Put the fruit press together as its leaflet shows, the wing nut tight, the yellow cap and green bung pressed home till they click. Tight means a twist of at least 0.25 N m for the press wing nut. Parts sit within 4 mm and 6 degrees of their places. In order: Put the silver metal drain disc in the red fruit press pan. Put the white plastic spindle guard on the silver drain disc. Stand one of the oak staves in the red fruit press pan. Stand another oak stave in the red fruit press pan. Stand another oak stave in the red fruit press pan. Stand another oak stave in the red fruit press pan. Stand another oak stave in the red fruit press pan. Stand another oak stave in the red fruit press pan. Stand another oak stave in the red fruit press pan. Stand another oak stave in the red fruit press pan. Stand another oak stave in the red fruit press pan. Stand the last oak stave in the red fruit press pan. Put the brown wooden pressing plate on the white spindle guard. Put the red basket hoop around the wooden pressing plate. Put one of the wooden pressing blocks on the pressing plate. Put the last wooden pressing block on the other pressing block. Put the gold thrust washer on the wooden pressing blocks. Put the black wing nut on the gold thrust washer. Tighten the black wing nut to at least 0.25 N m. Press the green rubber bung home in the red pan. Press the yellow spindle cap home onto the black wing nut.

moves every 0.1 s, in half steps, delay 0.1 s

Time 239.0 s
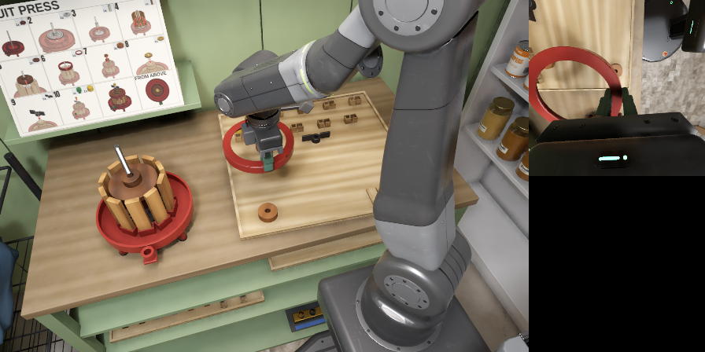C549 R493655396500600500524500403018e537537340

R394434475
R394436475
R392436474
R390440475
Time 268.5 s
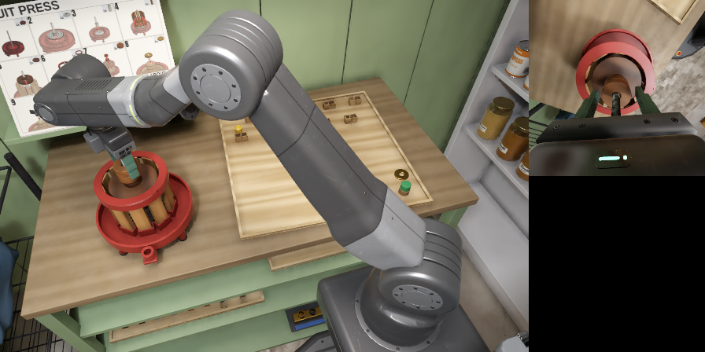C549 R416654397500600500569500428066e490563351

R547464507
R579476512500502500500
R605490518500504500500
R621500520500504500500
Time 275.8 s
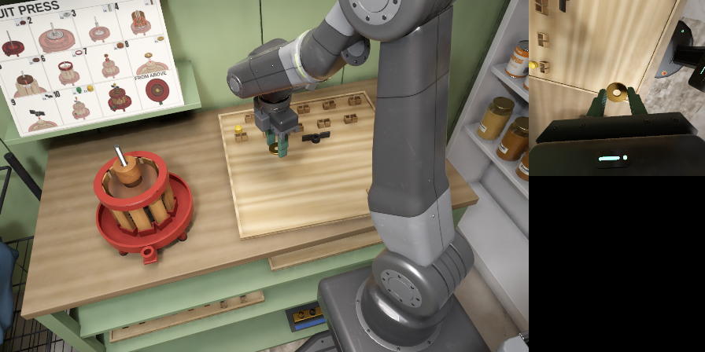C549 R499658412500600500553500415038e534540350

R382450479
R385450479500498500500
R385450479
R384452480499498502500
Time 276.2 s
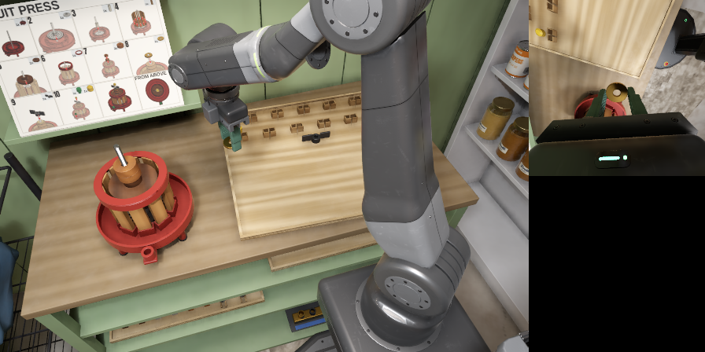C549 R473647407501600500554500416038e526542348

R384454480
R383456478501498503500
R383458478
R383462478
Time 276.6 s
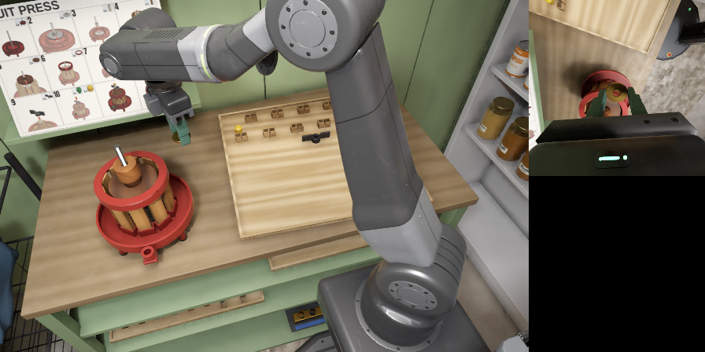C549 R447637403500600500555500417038e514546348

R387468480499498502500
R402482482
R425498486
R457514491
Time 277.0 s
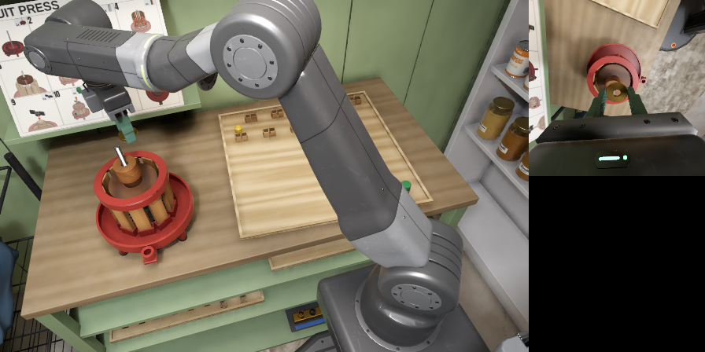C549 R422631399500600500556500417038e498555349

R486524496
R499516497
R504504498500500500500
hold
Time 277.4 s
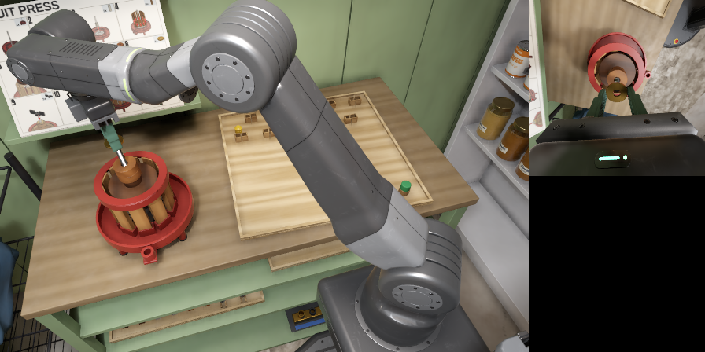C549 R416635398500600500556500417038e493559349

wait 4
R505496499
hold
hold
hold
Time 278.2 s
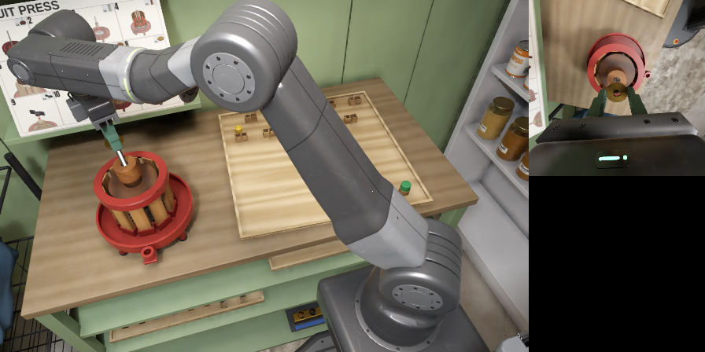C549 R416635397500600500556500417038e494559349

hold
R504500498
R504504498
R503506499
R503508499
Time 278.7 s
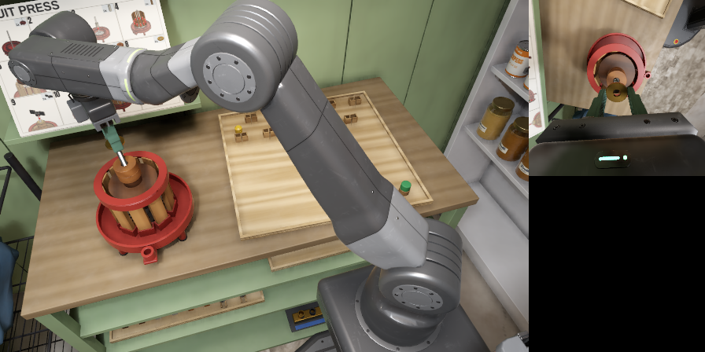C549 R416636397500600500556500417038e494559349

R503510499
R504510498
R504510498
R501506498
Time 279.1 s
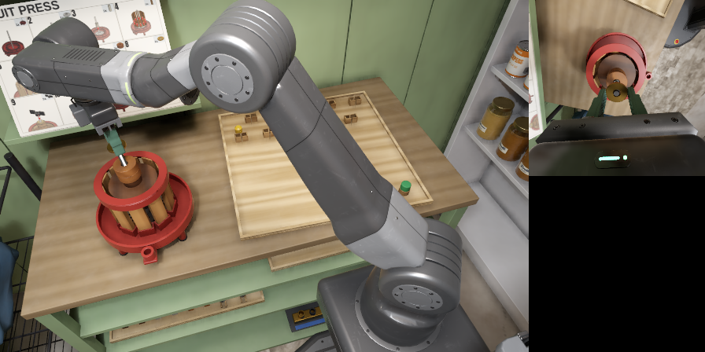C549 R416638397500600500556500417038e493559349

R503502499
hold
hold
R501500498
R501516498
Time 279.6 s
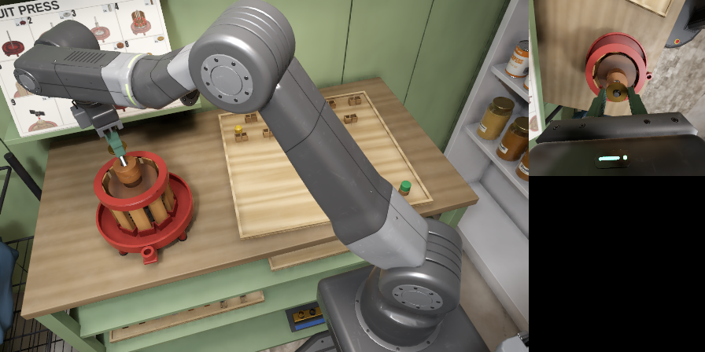C549 R416639397500600500556500417038e493559350

R504534498
R504542498
R503542499
R503532499
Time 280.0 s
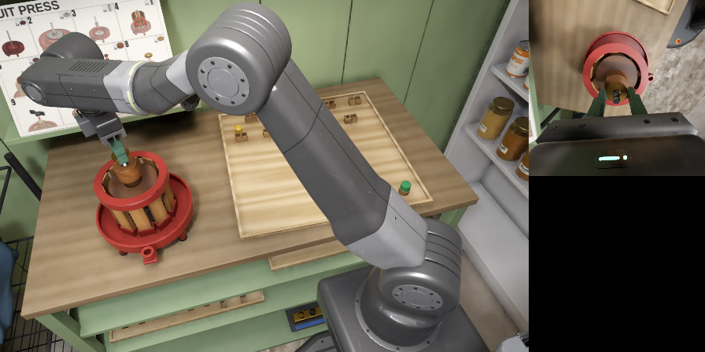C549 R416646397500600500556500417038e492561350

R503520499
hold
R504500498
hold
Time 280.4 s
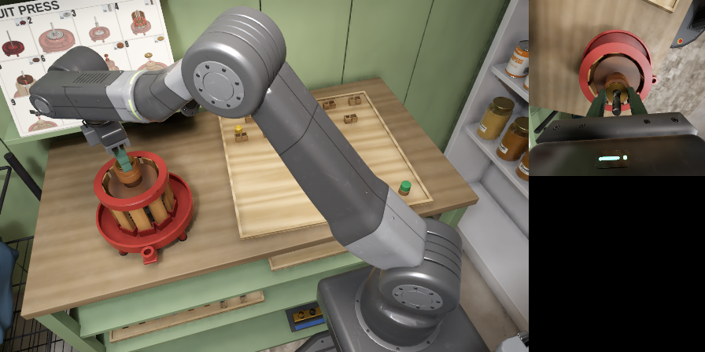C549 R416651397500600500556500417038e490562351

hold
R503498499500500500516
hold
hold
hold
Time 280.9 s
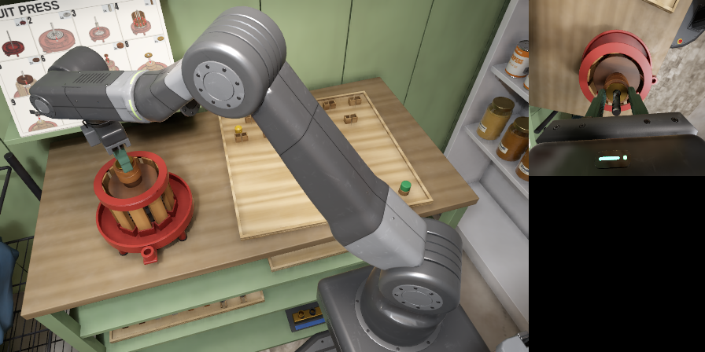C549 R416651397500600500556500417051e490562351

R501496498
R503482499
R507470500
R524474510500502500500
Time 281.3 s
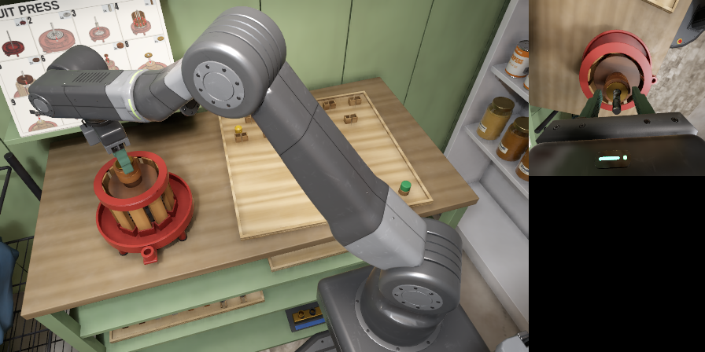C549 R416650397500600500556500417054e491562350

R546488525
R572504543500504500500
R593514555500508500503
R604522559500510500500
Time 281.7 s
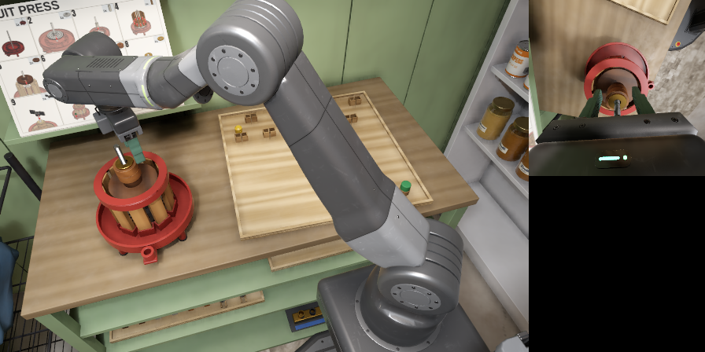C549 R425647403500600500554500416054e497558352

R608526561500510500497
R608530561500512500500
R608530561500512500492
R608530561503512499500
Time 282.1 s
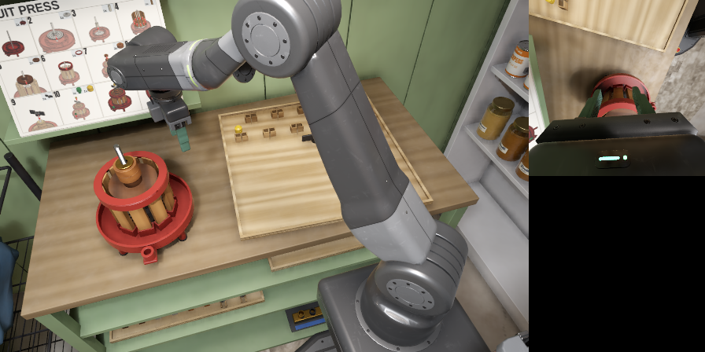C549 R448653416500600499547500412051e507553358

R606532560503512499500
R606534560501514498500
R606534560500514500497
R606534560500514500507
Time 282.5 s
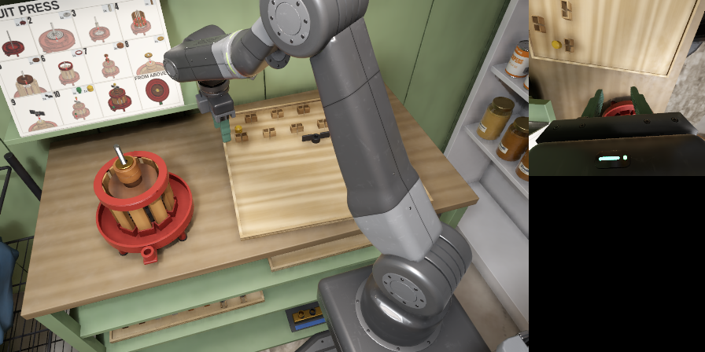C549 R472661430500600500538500408049e515552365

R606534560501512498500
R606536560501512498500
R604538559500512500500
R604542559500512500500
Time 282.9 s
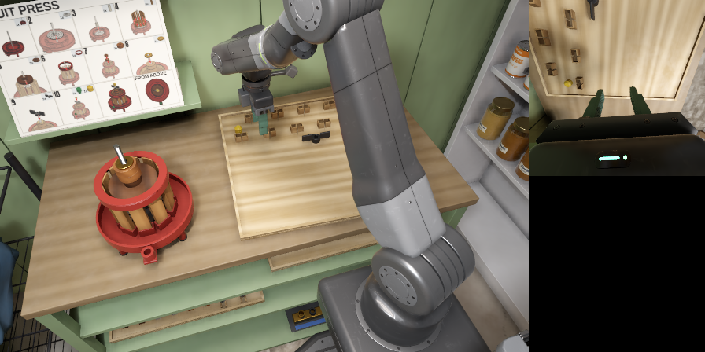C549 R495669444500600500529500404046e522554376

R603544558501512498500
R601546557503510499500
R598550558503508499500
R590556553501506498500
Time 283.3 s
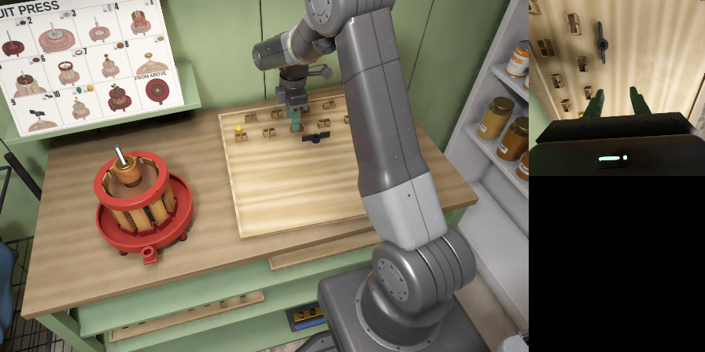C549 R517679457500600499521500402046e530560388

R575560542500504500500
R546552525
R520540509
R504522500
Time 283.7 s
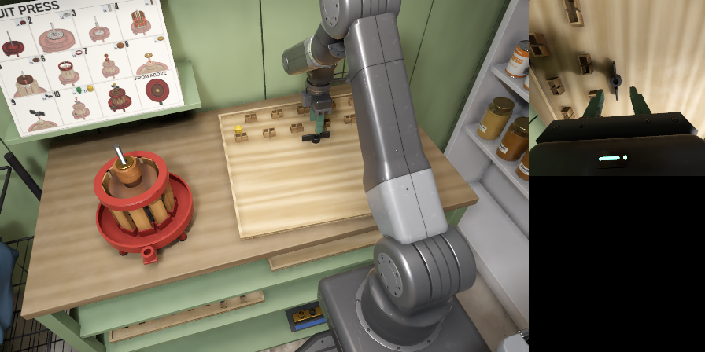C549 R533692466499600499518499402046e536568400

hold
hold
hold
hold
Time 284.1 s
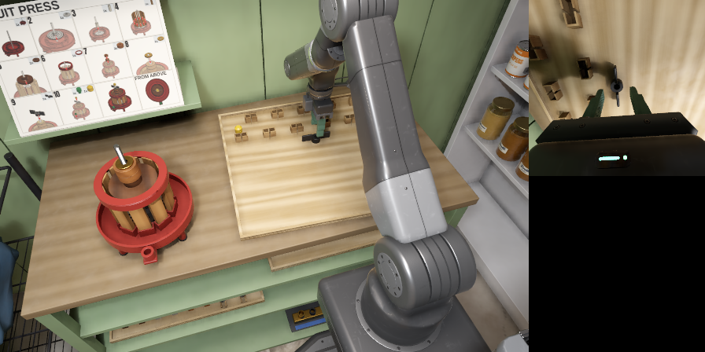C549 R534695467500600500518500402046e536570401

hold
R497498498
hold
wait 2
R499520497
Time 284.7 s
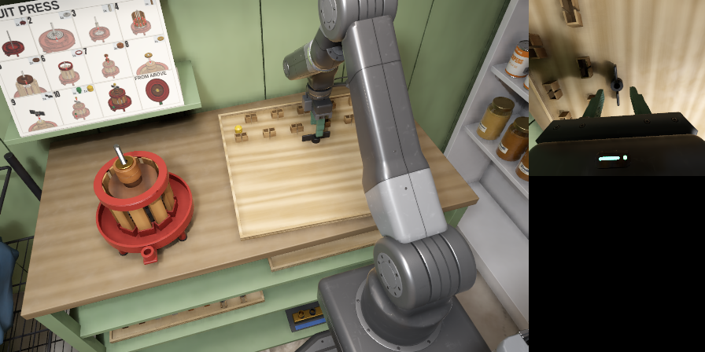C549 R533695467500600500518500402046e536570401

R499540497
R501546498
R501538498
R501522498
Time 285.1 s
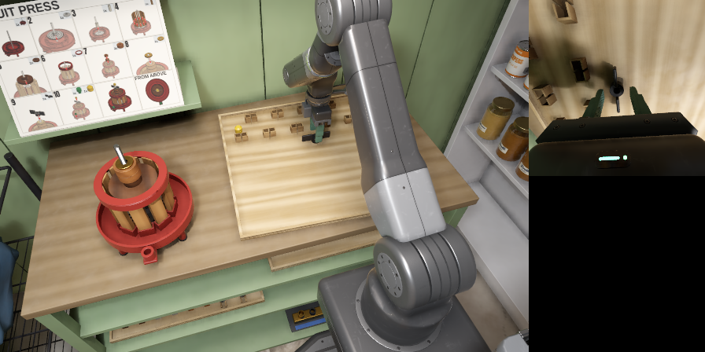C549 R533702467500600500518500402046e535574405

hold
hold
hold
R499498497500500500460
R499500497500500500460
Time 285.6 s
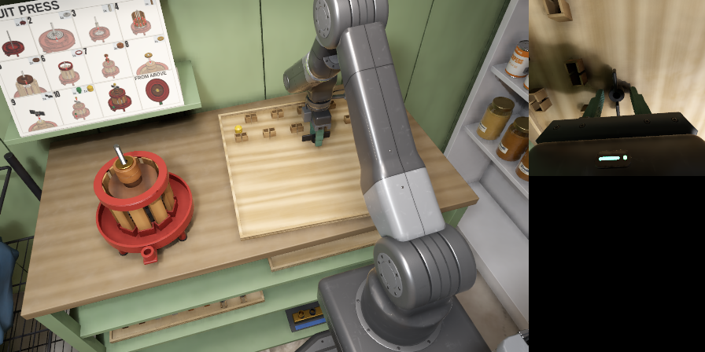C549 R533705466500600500518500402046e534576406

R501500498500500500460
hold
R500498500
R498498499501500498472
hold
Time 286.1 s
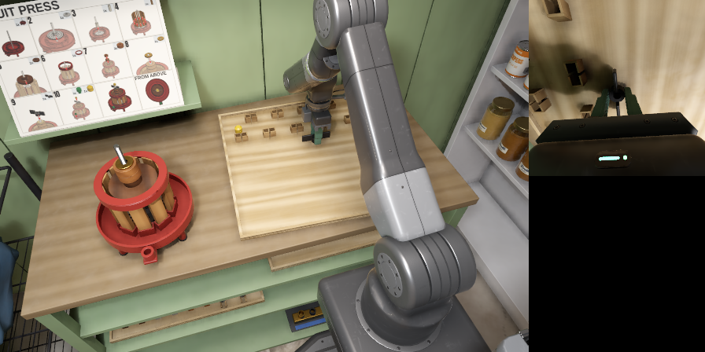C549 R533705467500600499518500402027e534576406

R501498498
R499486497
R494466494
R475446483
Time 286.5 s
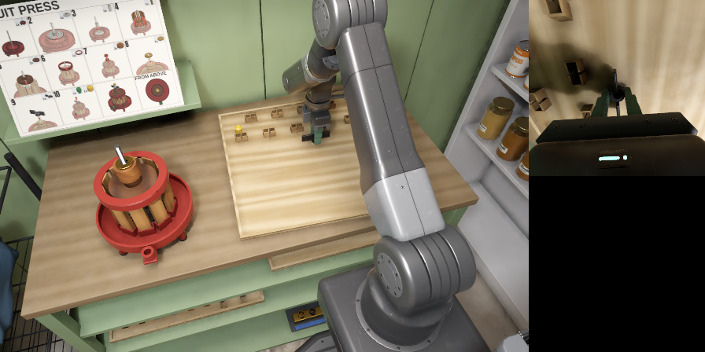C549 R533704467500600500518500402027e534575405

R452432467
R431426455
R420428451
R415432448499498502500
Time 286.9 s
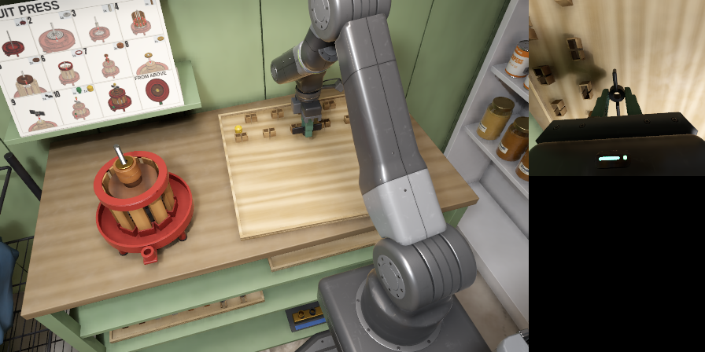C549 R523690461501600500518500402027e530566395

R413436447
R411438446
R410440445
R410442445500498500500
